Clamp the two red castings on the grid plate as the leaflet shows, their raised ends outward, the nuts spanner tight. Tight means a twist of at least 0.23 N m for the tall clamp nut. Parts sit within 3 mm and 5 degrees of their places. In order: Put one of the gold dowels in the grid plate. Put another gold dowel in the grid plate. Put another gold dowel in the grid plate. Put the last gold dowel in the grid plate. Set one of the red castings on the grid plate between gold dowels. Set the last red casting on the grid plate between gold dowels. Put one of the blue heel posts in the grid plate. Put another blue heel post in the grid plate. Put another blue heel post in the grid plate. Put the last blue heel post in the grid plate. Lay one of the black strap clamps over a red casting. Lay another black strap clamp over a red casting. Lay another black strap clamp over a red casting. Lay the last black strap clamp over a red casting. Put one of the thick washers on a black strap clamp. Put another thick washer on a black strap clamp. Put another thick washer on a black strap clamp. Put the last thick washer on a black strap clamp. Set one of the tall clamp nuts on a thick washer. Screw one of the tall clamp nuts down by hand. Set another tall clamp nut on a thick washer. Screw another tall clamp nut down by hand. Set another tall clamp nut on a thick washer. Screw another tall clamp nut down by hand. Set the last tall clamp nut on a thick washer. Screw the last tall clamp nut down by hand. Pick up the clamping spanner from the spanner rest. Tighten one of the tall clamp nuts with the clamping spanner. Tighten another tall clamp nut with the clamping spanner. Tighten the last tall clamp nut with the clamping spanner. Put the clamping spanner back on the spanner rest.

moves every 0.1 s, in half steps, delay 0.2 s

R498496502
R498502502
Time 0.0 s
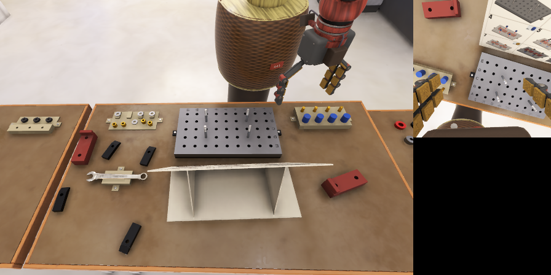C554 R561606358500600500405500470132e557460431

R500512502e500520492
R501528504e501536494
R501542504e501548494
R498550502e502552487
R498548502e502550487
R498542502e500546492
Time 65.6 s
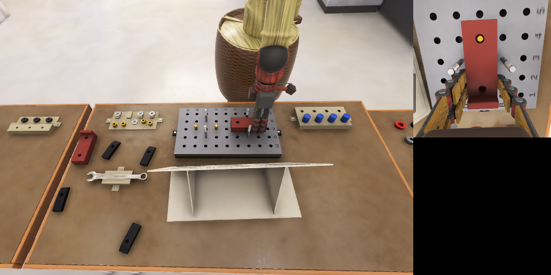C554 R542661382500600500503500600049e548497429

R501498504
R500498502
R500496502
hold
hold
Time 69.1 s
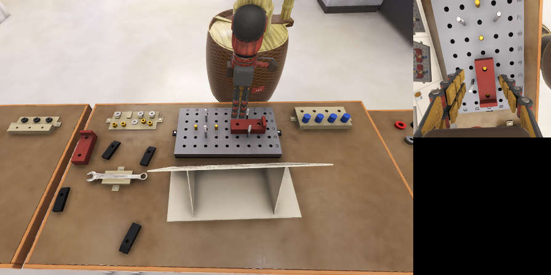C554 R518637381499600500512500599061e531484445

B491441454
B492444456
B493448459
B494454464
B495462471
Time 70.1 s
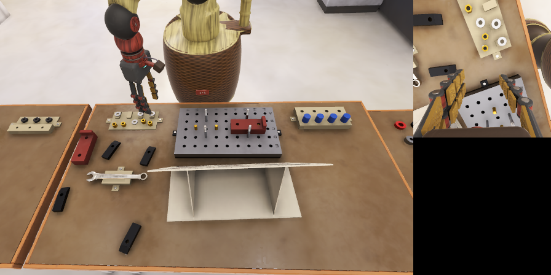C554 R444637390500600500536500593061e474484448

hold
hold
R474500499500486500500
R449504493500468500500
R422510486500444500500
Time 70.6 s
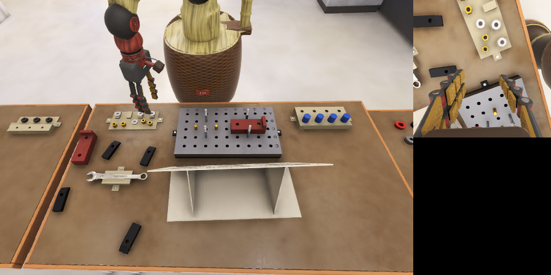C554 R445637390500600500536500593061e473484448

R404514482500426500500
R395514483500416500500
R393514484501412502500
R393514484501410502500
R394514481501410502500
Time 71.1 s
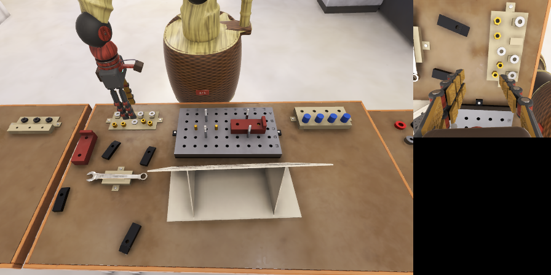C554 R425640385501600500486500599061e462489441

R394514481499410503500
R395514483499410503500
R397514482498412501500
R399516483498416501500
R415522485499424503500
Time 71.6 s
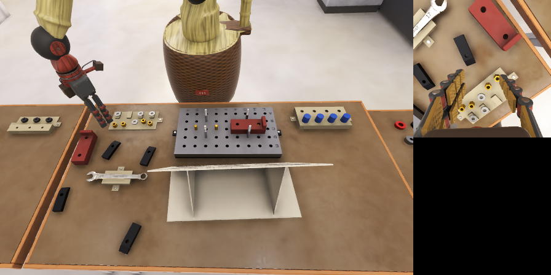C554 R397645380501600500419501559061e445499434

R433524488499438503500
R459526494499462503500
R480524498499482503500
R496514500
R501502502
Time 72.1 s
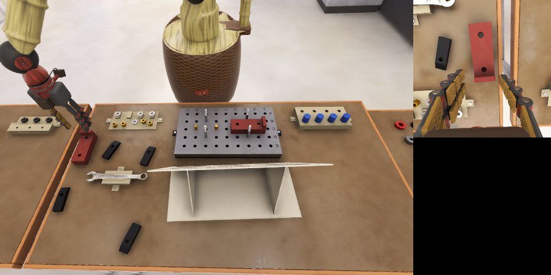C554 R376651376502600500400502504061e432509429

hold
hold
R505514497
R506532494
R506550494
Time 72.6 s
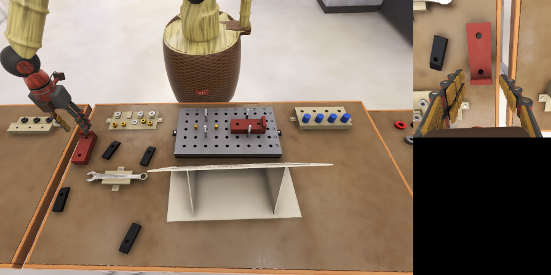C554 R376653376501600500400501502061e431511428

R505554497498498501500
R504554500
R504546502
R501532502
R504522502
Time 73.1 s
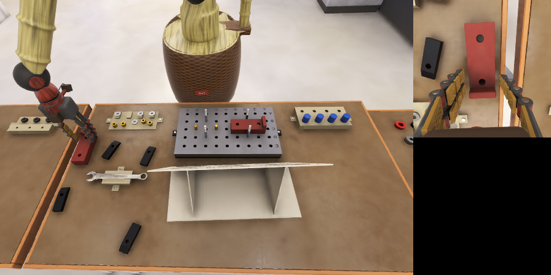C554 R376666375501600500400501501061e428518424

R503510501
hold
R501496502
hold
hold
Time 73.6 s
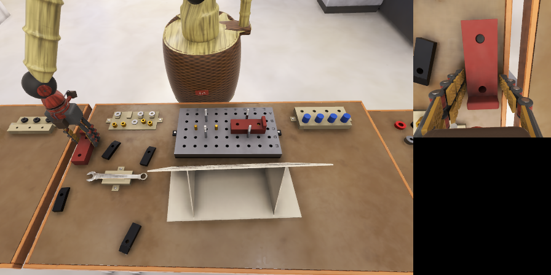C554 R376672375501600500400501501061e426522423

hold
R501496502500500500478
hold
hold
hold
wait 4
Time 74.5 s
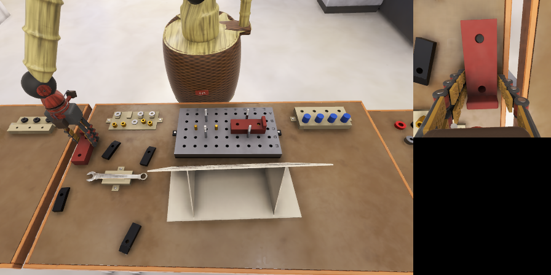C554 R376672375501600500400501501050e426522423

hold
hold
hold
hold
hold
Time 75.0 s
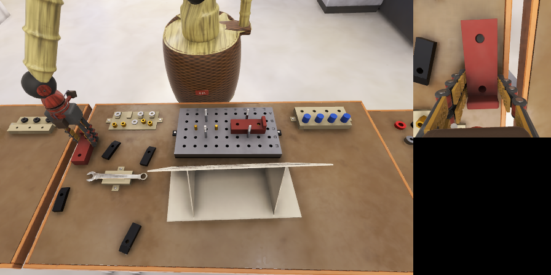C554 R376672375501600500400501501049e426522423

hold
R503474501
R505446501500494500500
R509406499498482501500
R517378502497468502500
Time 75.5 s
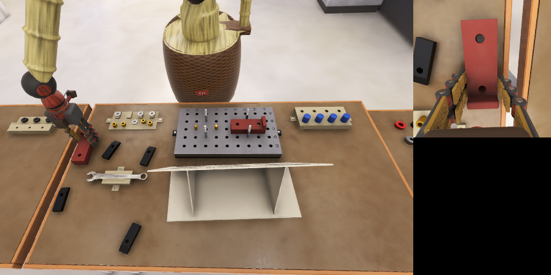C554 R376672375501600500400501501049e427522423

R540362505497460502500
R564376506496458500500
R589410506497458499500
R610448505499458498500
R620472506499456498500
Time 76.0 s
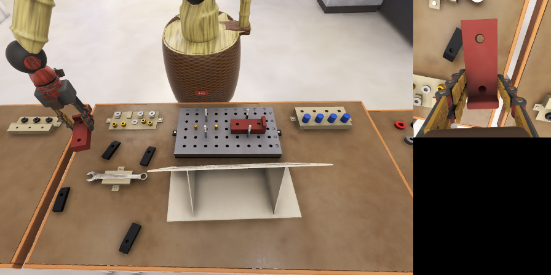C554 R384647376500600501403500474049e439504431

R622482507497456499500
R625486512497456499500
R625486512497458499500
R627484511498458497500
R626486510498456497500
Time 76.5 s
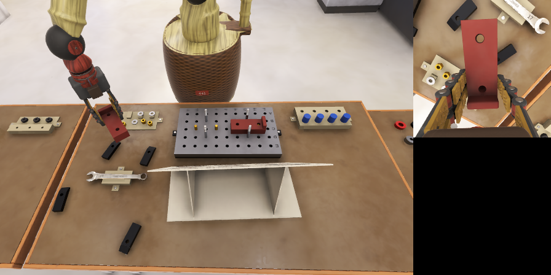C554 R414642378499600501420500440049e456494435

R625486508498456497500
R623488509498458497500
R623486509498458497500
R626488510498456497500
R627488511498456497500
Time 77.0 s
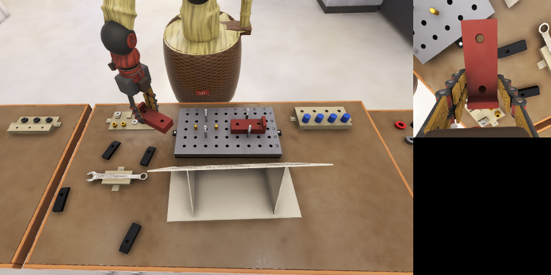C554 R446642381498600501449500414049e472488439

R624492511499458494500
R614502509499460494500
R599516507500464496500
R566534505500474496500
R534544503500486496500
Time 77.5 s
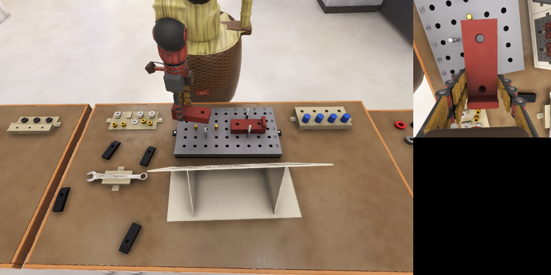C554 R474642383498600501480500402049e485486442

R510540501499494494500
R500526500
R498506501
hold
R499488503
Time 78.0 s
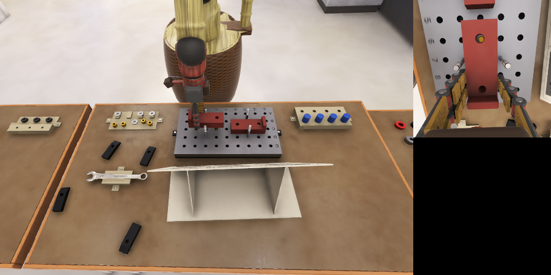C554 R486655384499600501497501400049e488492433

hold
hold
R498488501500500496500
R498490501
R497496502
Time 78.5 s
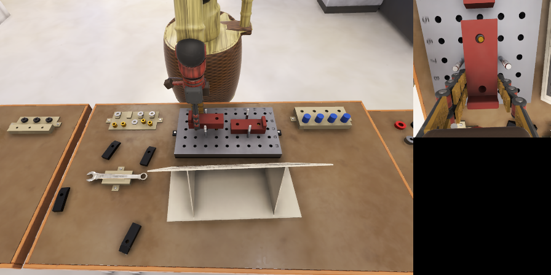C554 R486656384499600500497500400049e488492433

R497500502
R497502502500500496500
R498500501
R498498501
R498498501
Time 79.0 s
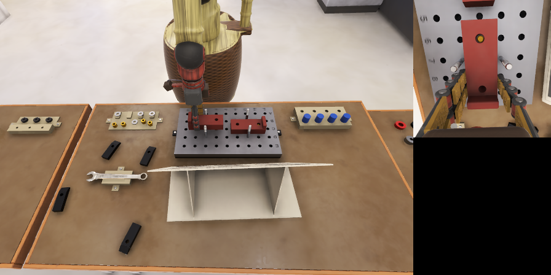C554 R486657384500600500497500400049e488494431

R499498503
R499498503
R498498501
R498498501
R499500503
